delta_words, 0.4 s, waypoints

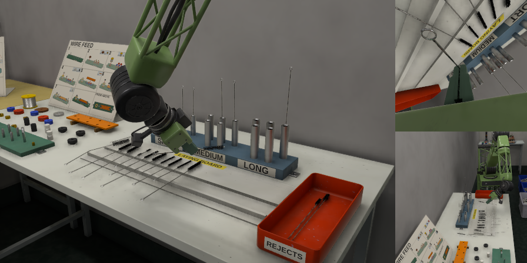R -9 347 832, 48 73 49, -39 -33 86, 0. Base. Camera 1206, 0 33 94, 100 1 0

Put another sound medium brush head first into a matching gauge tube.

R right 4 up 55 away 58 tipaway 21 cw 31 tipleft 24 close 1 B500500500
